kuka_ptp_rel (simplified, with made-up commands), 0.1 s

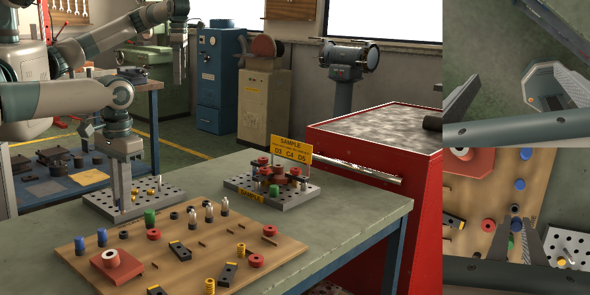R joints 107 73 -105 110 -85 89 -12, 515 -466 98, 0 1 -100, -74 67 0, 19. L joints 119 46 -97 104 -68 98 -121, 555 259 273, 0 0 -100, 0 -100 0, 128. Torso joints 668. Base. Camera 784 -1407 540, -4 95 -31, 100 5 1

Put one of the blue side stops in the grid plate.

R: PTP_REL {A1 0.94, A2 -2.36, A3 -0.17, A4 1.32, A5 0.85, A6 0.04, A7 -0.13}
R: GRIP(10.4)
L: PTP_REL {A1 0.04, A2 -0.03, A3 0.02, A4 -0.05, A5 0.04, A6 0.05, A7 0.00}
